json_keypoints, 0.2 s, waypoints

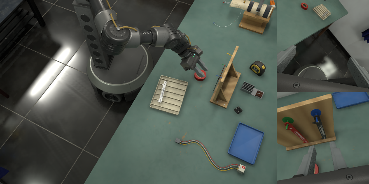R 650 -429 167, 69 -15 -70, -21 -98 -1, 30. L 363 155 324, 8 -83 -55, -87 -33 37, 110. Base. Camera 611 -1161 1223, -19 46 -87, 96 28 -6
{"right": {"points": [566.5, -411.8, 251.8, 655.2, -405.1, 167.5, 644.5, -453.9, 167.1]}, "left": {"points": [353.7, 254.4, 390.3, 306.4, 133.4, 348.6, 419.4, 175.7, 300.3]}, "base": [0.0, 0.0, 0.000]}

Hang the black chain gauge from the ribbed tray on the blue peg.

{"right": {"points": [547.1, -408.8, 296.5, 641.3, -402.6, 218.4, 631.1, -451.5, 218.1]}, "left": {"points": [353.4, 254.5, 390.4, 306.2, 133.5, 348.7, 419.3, 175.8, 300.4]}, "base": [-0.2, 0.0, 0.000]}
